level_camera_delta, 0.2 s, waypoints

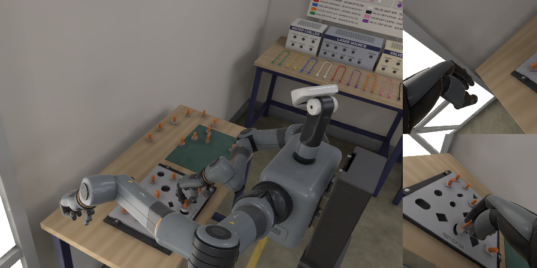R 44 976 938, 0 100 1, -91 -1 42, 4, tips 17 36 123, 24 57 124, 6 56 124, -13 42 57. L -270 856 724, 0 100 0, 83 0 -56, 23, tips 17 -27 124, 25 -66 125, 6 -66 124, -13 -40 66. Base. Camera 1043, 6 58 81, 99 -10 0

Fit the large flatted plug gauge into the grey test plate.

R499501500500500500496t501510497i500495498m500496498r500499500 L500500500t500500500i500500501m500500500r500500500 B500500500
